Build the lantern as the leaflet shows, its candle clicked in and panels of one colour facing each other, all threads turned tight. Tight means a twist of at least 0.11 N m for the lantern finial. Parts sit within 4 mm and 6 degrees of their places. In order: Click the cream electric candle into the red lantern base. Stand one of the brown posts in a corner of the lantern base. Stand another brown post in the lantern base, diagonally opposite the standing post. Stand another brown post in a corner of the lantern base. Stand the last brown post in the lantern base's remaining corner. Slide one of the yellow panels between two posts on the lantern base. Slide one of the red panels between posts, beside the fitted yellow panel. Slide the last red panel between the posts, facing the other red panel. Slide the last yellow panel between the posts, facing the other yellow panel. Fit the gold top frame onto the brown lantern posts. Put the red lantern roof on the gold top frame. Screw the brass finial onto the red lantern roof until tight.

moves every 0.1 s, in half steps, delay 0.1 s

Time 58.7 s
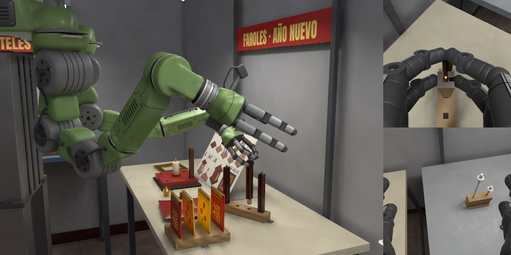C510 R542539437586550513515500401126t518426647i518574647m482574647r482426647e441557464 L555589581560564452438500422000t518505646i518492646m482483647r482515646e444560591

L475424545500488500500e489488510
L469420556500484500500
L466418564500484500500
L464422565498484501500
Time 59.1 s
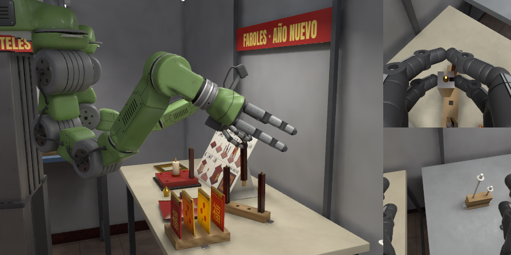C510 R542538437586550513515500401126t518426647i518574647m482574647r482426647e441557464 L550573591564564458445500416000t518505646i518492646m482483647r482515646e441557593

L463426568498484501500
L460432571500484500500
L455438574500484500500
L448448577500484500500
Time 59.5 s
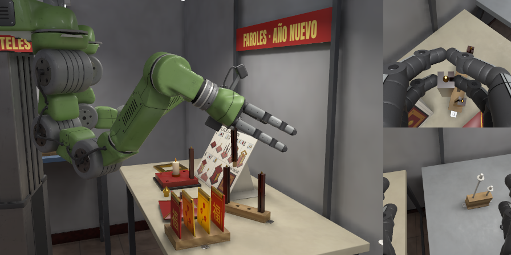C510 R542539437586550513515500401126t518426647i518574647m482574647r482426647e441557464 L542558606569564466456500410000t518505646i518492646m482483647r482515646e437552596

L442460580501482502500
Re502498499 L437472582501482502500e478502519
Re500496500 L435482583500484500500e479512521
L433492584500484500500e473508517
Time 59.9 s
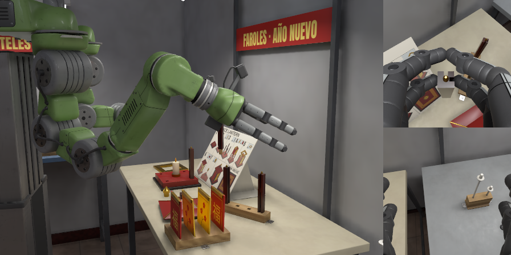C510 R542539437585550513515500401126t518426647i518574647m482574647r482426647e441557464 L530551624573564475468500405000t518505646i518492646m482483647r482515646e432550600

L432498582500484500500e471502514
L431500583500484500500e471500514
Re500498500 L431500583501482502500e478508519
L432500580501482502500
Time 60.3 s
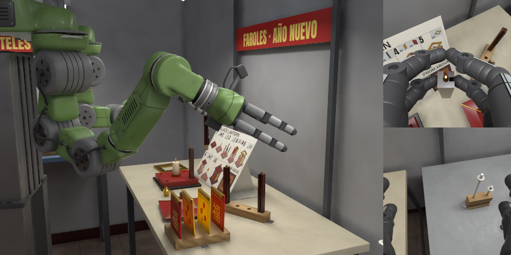C510 R542538438586550513515500401126t518426647i518574647m482574647r482426647e441556465 L516550642575564484479500402000t518505646i518492646m482483647r482515646e425551603

L432500580500484500500i500504499
L432500580500484500500
L430504581500482500500
L429512579501482502500
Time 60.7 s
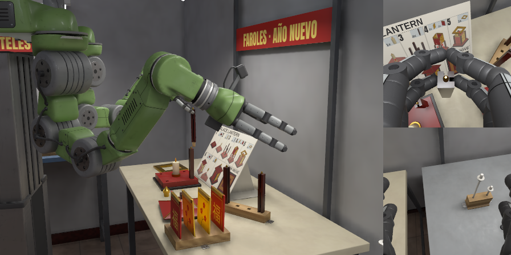C510 R542538438586550513515500401126t518426647i518574647m482574647r482426647e441556465 L501550659577564493492499400000t518505646i518492646m482483647r482515646e420551608

L430520577501484502500
L430530572500482500500
L430540568500482500500
L431554561501482502500
